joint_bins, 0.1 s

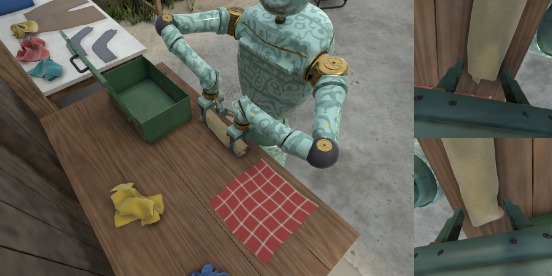R joints 112 23 -114 124 -116 80 -12, 371 -71 56, 0 0 -100, 100 -3 0, 70. L joints 93 38 -95 127 111 -104 31, 378 128 54, -1 1 -100, -100 2 1, 65. Torso joints 254. Base. Camera 826 497 863, -36 -47 -81, -78 62 -2

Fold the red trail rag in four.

132 129 131 124 135 131 120 163 133 131 130 127 135 126 125 151 128 128 128 128
